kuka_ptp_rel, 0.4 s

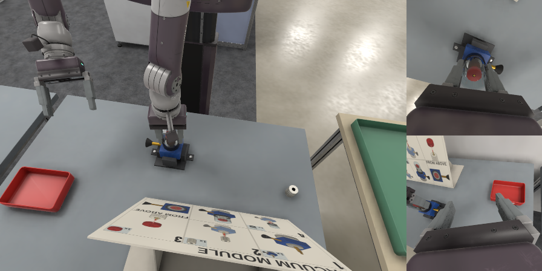R joints 21 13 88 69 130 46 9, 475 -219 1027, 73 31 -61, 39 -92 0, 94. L joints -22 63 18 80 0 19 -148, 456 32 927, 0 0 -100, 18 -98 0, 48. Torso joints 906. Base. Camera 800 145 1449, -58 -3 -82, -13 99 6

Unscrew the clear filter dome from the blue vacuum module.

L: PTP_REL {A1 0.03, A2 -0.17, A3 0.49, A4 -0.57, A5 0.32, A6 0.23, A7 44.70}
L: GRIP(38.3)
